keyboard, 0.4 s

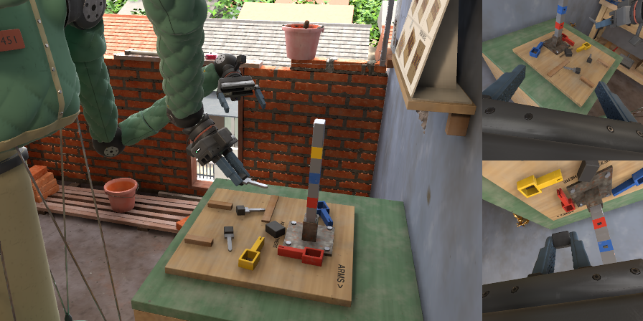R 2 454 897, 64 67 -38, 51 1 86, 23. L 16 401 1284, 30 41 -86, -95 1 -33, 110. Camera 652, 0 42 91, 100 -1 0

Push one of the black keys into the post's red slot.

R> d66 f49 w29 q12 l1 x23
